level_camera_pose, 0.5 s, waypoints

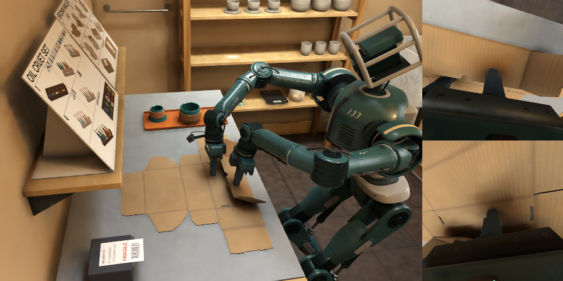R 31 863 1082, 1 97 -26, -17 26 95, 0. L 113 833 992, -17 99 -4, 19 -1 -98, 0. Base. Camera 1728, 2 55 83, 100 -3 0
R508716520501597474483526595000 L528708498483599496519499402000 B500500500

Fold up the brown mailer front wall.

R508720521503597475483525595000 L527711497483599496519499402000
